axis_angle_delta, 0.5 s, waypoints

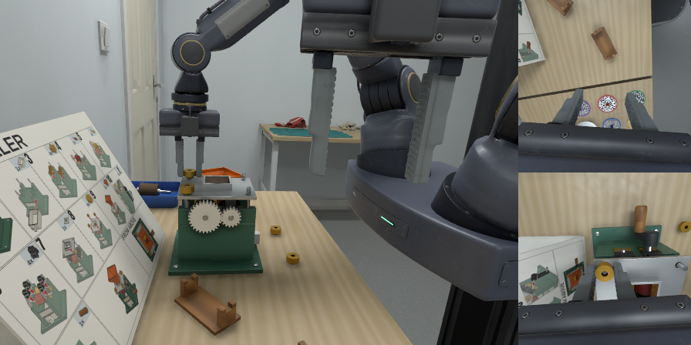R 519 -113 159, 0 0 -100, -100 -4 0, 25. L 374 331 292, 0 0 -100, -96 27 0, 60. Base. Camera 490 553 345, -16 -95 -27, -99 15 6

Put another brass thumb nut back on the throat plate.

right position: 0.0 0.1 -0.1; rotation: 0.00 -0.01 -1.00 41.5; gripper: 3.6
left position: 0.0 0.0 0.0
base: 0.0 0.0 0.0
